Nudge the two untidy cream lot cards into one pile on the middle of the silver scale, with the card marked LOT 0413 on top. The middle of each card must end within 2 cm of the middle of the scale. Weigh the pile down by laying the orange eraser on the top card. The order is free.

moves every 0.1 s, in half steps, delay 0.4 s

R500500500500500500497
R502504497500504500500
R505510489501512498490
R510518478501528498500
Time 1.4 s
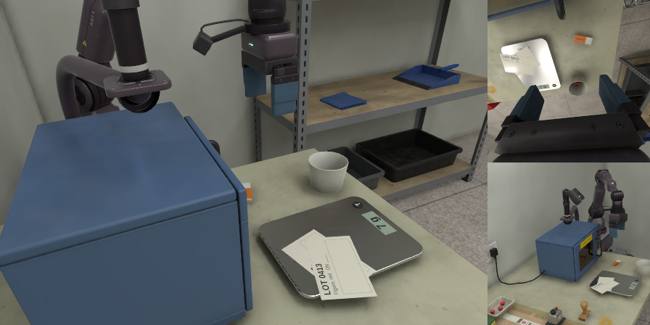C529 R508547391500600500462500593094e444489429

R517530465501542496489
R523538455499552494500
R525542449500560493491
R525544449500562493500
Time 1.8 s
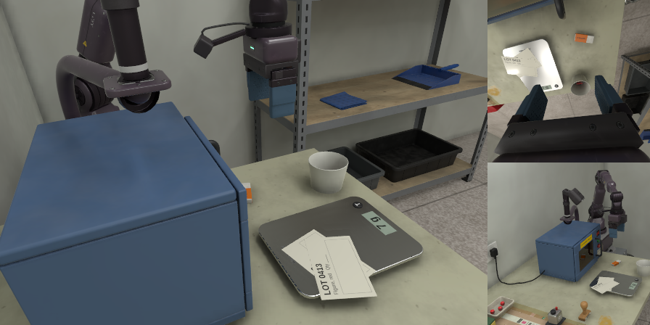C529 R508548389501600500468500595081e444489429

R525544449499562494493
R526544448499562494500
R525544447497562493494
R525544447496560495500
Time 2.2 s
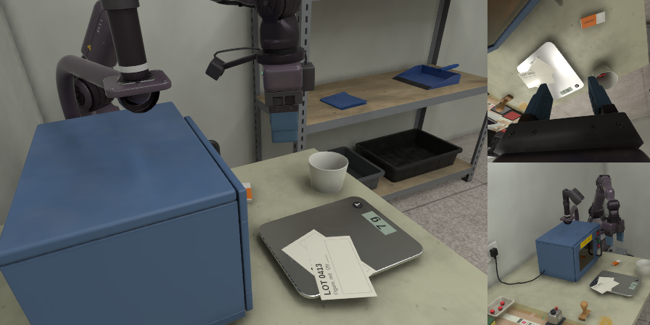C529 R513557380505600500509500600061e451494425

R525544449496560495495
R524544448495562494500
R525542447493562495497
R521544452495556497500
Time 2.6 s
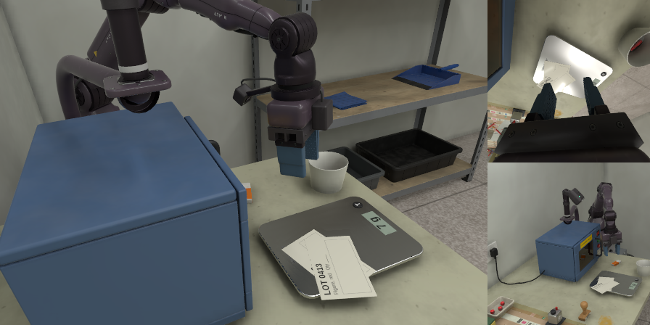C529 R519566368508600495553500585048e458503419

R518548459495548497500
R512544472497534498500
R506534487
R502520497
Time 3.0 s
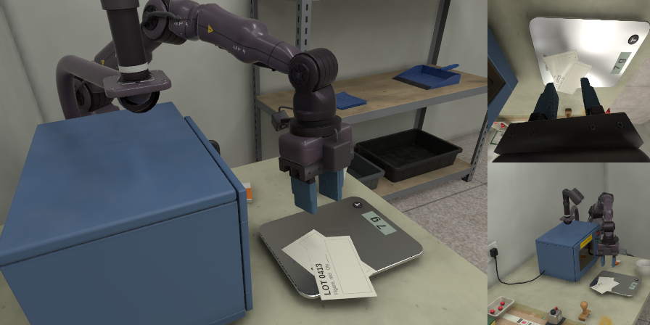C529 R524576357507599488585500553040e466515414

R500508500500500500500
hold
hold
R501510498
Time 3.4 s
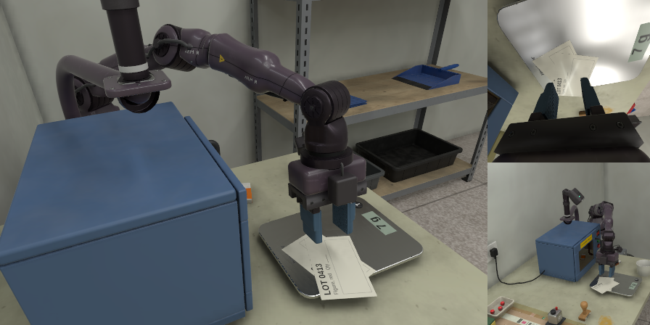C529 R526584352505599486594500535040e469526410

R501522498
R499538497
R499548497
R499542497
R499526502
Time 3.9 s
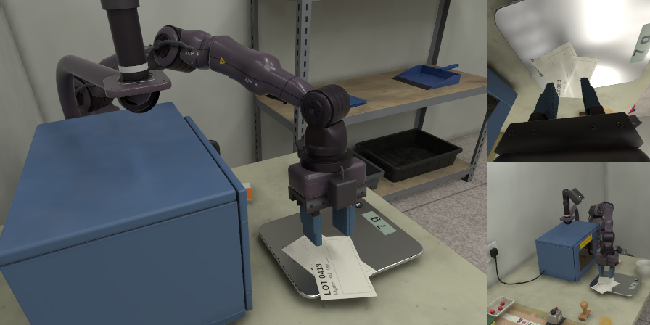C529 R527586352505599486594500534040e469527410

R499514509
R496514519
R495514538
R492514553
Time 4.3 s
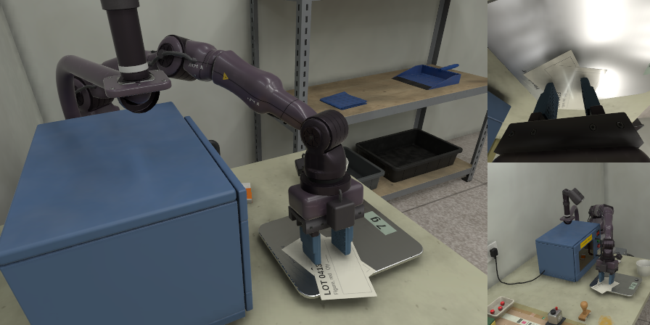C529 R527594351505599486594500534040e470531409

R490514561
R489514558
R493514546
R494512533
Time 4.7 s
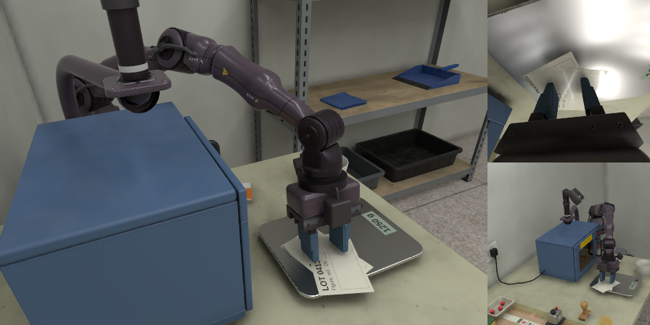C529 R526594355506599485594500534040e470527412

R496506519
R498498506502500501500
R505498489508500503500
R513500475515500506500
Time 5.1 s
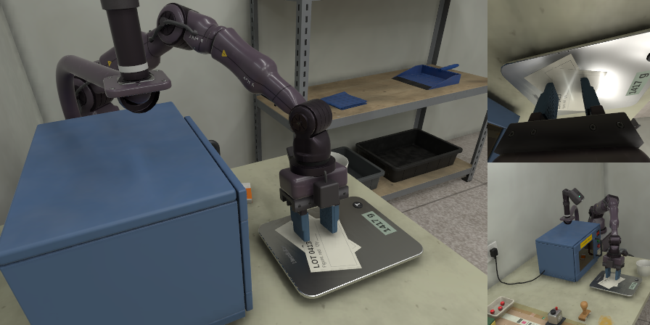C529 R524594365506599485594500534040e470518420

R514502469520500506500
R512504472518500505540
R505502482512500504540
R502500494504500501540
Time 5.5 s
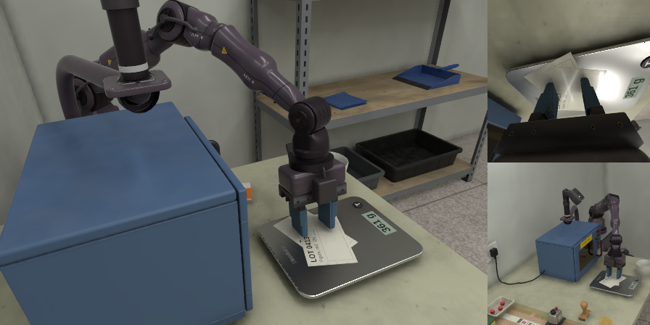C529 R525594366505599488594500534040e470519419

R501498498500500500526
hold
hold
hold
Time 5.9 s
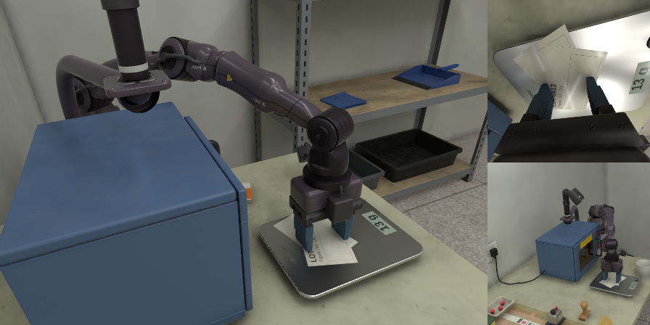C529 R527595361500600500594500534068e471532409

hold
R502504497
R503508495500498500500
R502510497
R501510498
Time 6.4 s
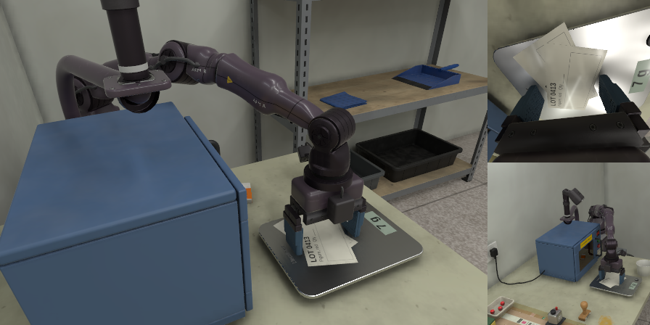C529 R527594360500600500594500534094e471532409

R501512498
R500512500500500500497
hold
R500514500500500500497
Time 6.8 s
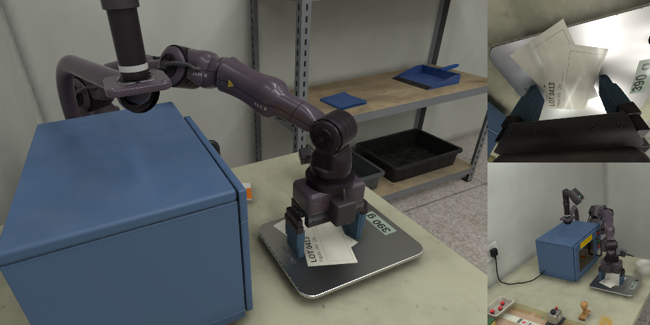C529 R527595360500600500594500535094e471534408

R500514500500500500497
R500514500500500500497
R499514502500500500497
hold
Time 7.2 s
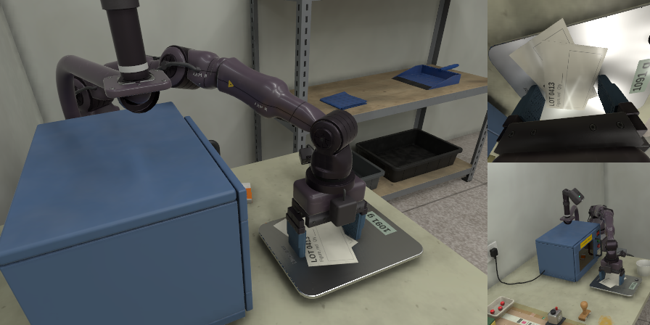C529 R528595360500600500594500535089e471534408

hold
R500514500500500500497
hold
R500514500500500500497
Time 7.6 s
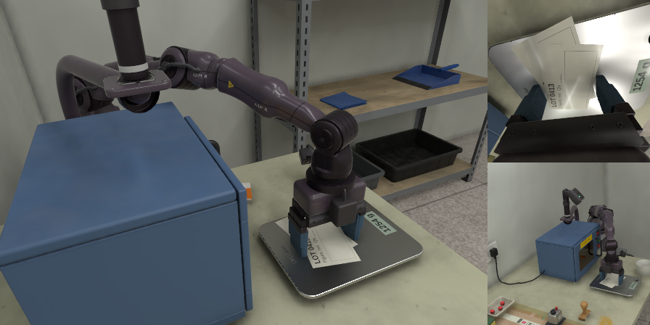C529 R528595360500600500594500535084e471535408

R499514502
R499514502500500500497
hold
hold
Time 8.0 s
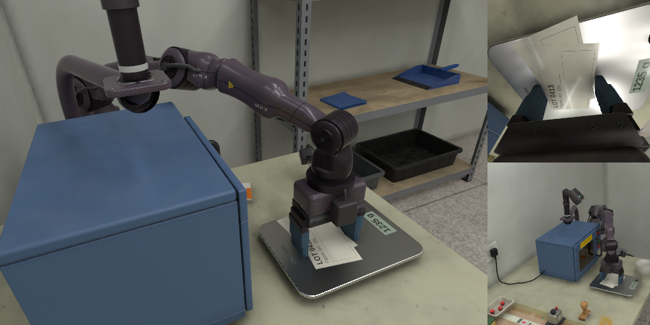C529 R528595359500600500594500535078e471535408

hold
hold
hold
R499504502500500500507
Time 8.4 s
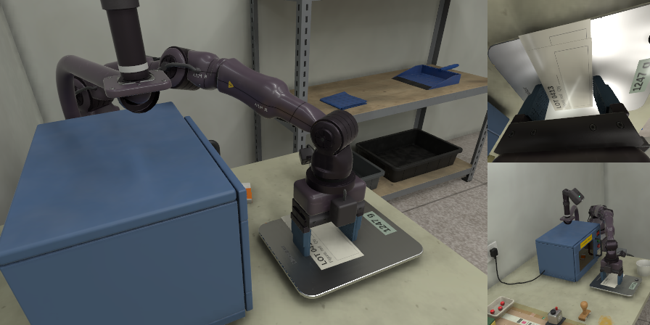C529 R528595360500600500594500535075e471535408

R498496503
R499494512500500500495
R494494523500500500468
R487498537
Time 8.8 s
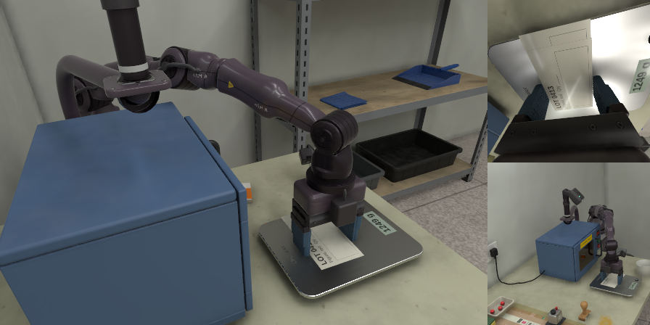C529 R528595360500600500594500535075e471535408

R483500546500500500488
R488508535
R494516515
R502514504500500500500
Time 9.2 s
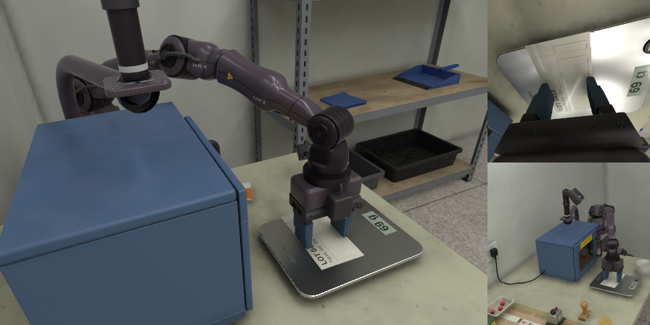C529 R526594363500600500594500535050e471531410

R511514502
R524514497
R532514493
R529514493
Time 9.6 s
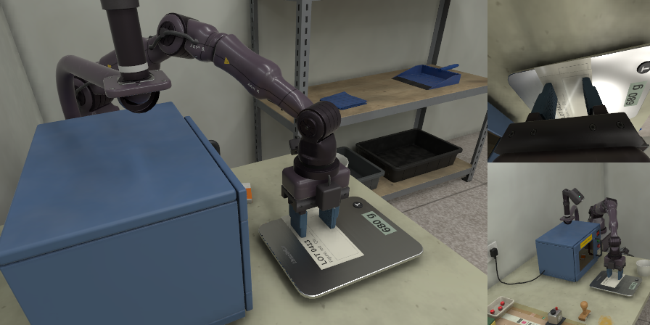C529 R524595369500600500594500535045e470522416

R519514496
hold
R503514499
hold
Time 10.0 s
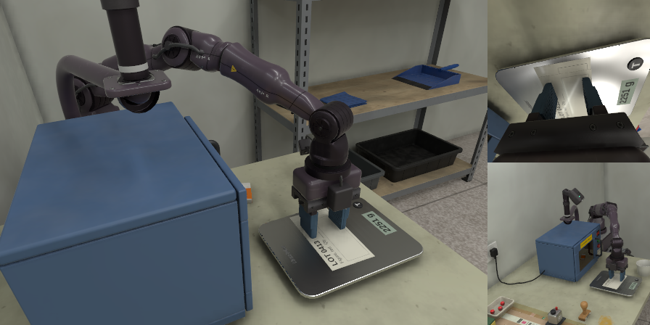C529 R529595368500600500594500535045e472527414

hold
R500502500
R497488501
R486466513498504499500
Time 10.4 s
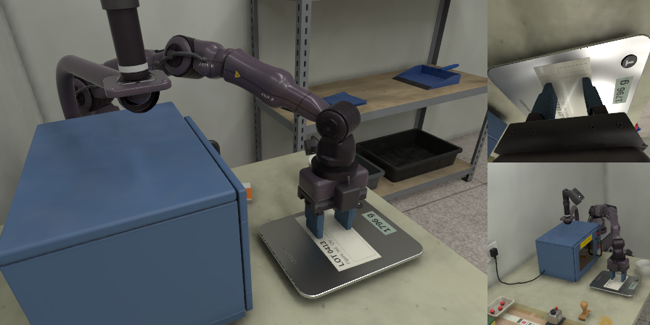C529 R531595367500600500594500535045e473531413

R471452528495508497503
R453464543492512497500
R440488556491514499500
R430502563491516499500
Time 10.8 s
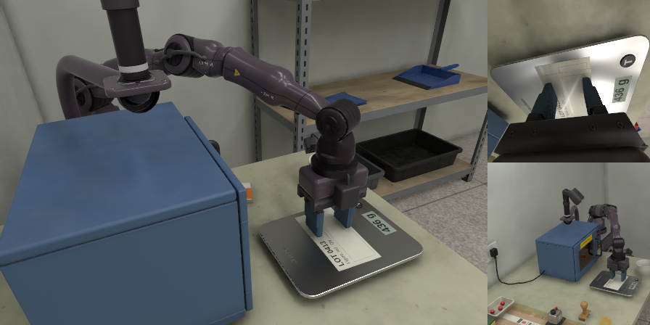C529 R530593368500600500594500535045e473531413

R425506570491518499500
R423506569491520499500
R423506569490520500500
R430508563492518502503
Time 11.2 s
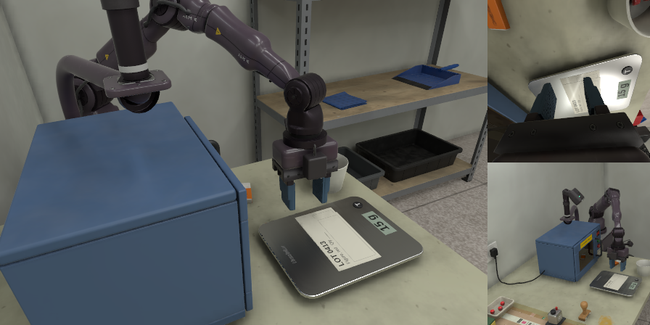C529 R520587378502600494597499526048e467511424

R437512556492516502500
R458518536494510501500
R481522516499504502500
R495516504
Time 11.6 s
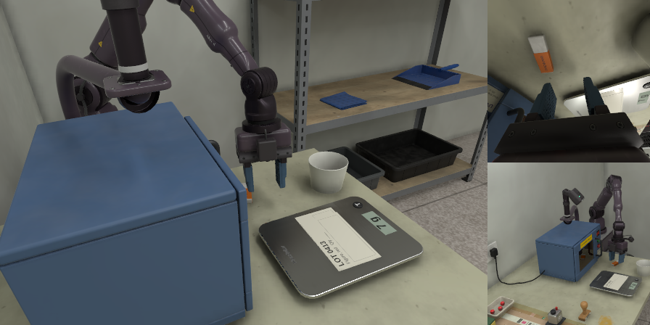C529 R504588393503599486599499512048e458497438

R499508502
hold
R500500500
R500500500500500500497
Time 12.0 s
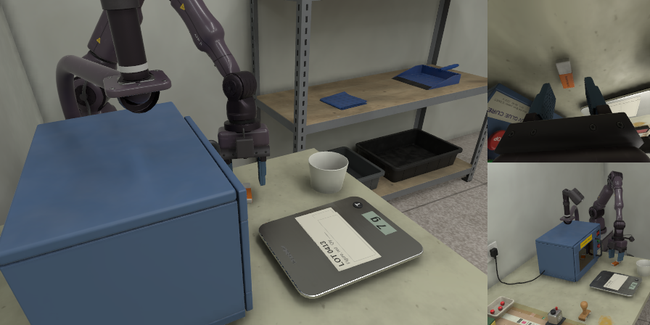C529 R496592399501598483600500506051e454493445

R498504496
R495510494500498500492
R496520495
R499528497500498500496
R500528500
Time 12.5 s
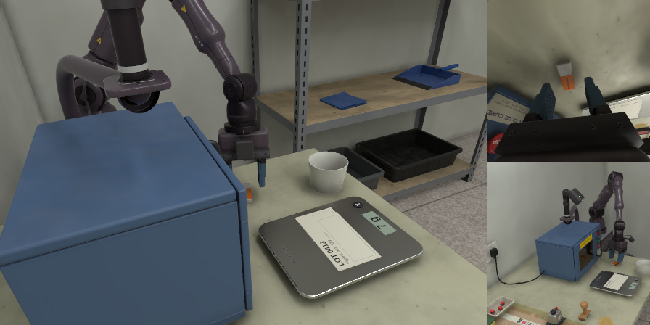C529 R496592399501598483600500506050e454493444

R500522500
R500512500
hold
R500504500500502500476
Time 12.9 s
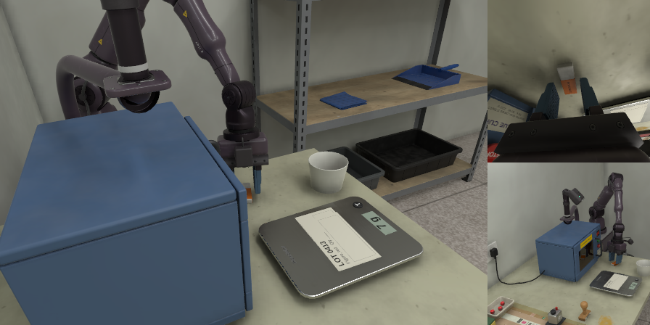C529 R495596398501599483600500507038e456495443

hold
hold
hold
hold
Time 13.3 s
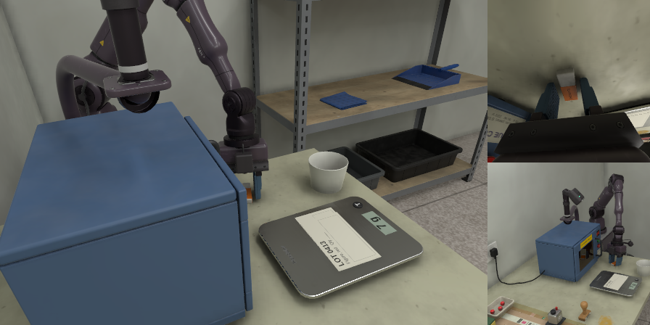C529 R495599398501599483600500508038e458496442

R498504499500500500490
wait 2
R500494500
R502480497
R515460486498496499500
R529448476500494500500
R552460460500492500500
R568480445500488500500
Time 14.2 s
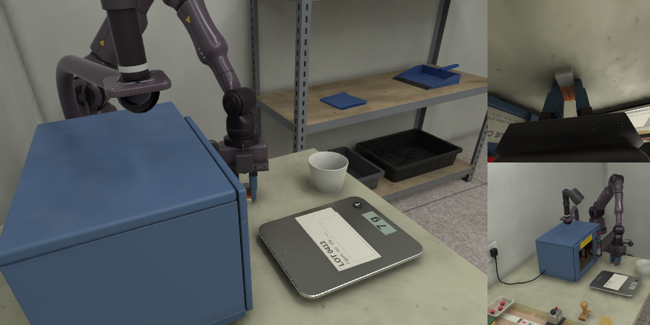C529 R495598399501599483600500507021e458496443

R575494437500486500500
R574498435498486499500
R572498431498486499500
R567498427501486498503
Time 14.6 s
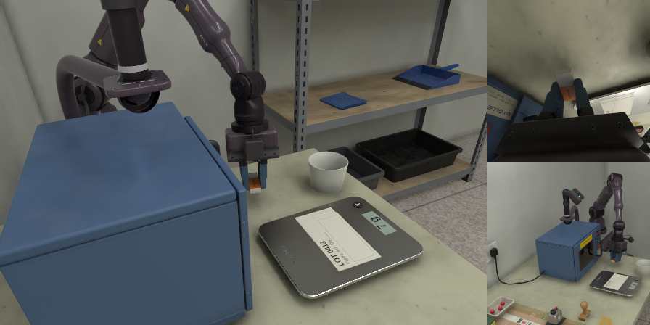C529 R502590393502598483599500511022e457495441

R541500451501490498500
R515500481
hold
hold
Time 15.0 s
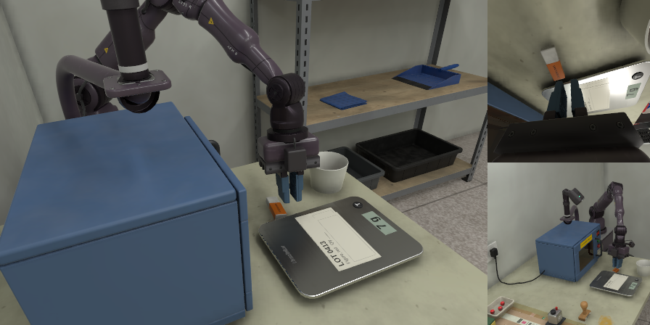C529 R518589379503598483598501521011e466506431

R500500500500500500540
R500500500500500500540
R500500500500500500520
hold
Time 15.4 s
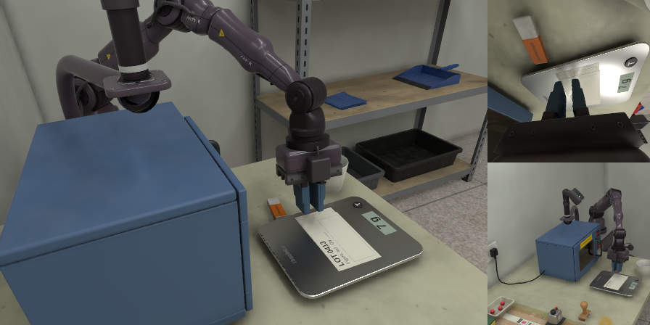C529 R523588373504599484597500526014e469512426

hold
hold
R496492502
R490488508500500500497
